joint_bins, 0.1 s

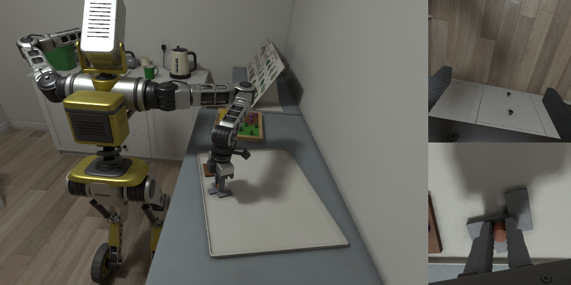R joints 93 71 95 126 94 83 -134, -153 -445 26, -1 0 -100, -89 -45 1, 15. L joints 116 48 -101 90 -73 98 -138, 469 254 195, 0 0 -100, 0 100 0, 110. Torso joints 362. Base. Camera -833 -462 644, 84 5 -54, 9 -99 4

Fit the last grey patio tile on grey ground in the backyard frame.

126 127 124 129 125 133 128 1 128 128 128 128 128 128 128 255 128 128 128 128
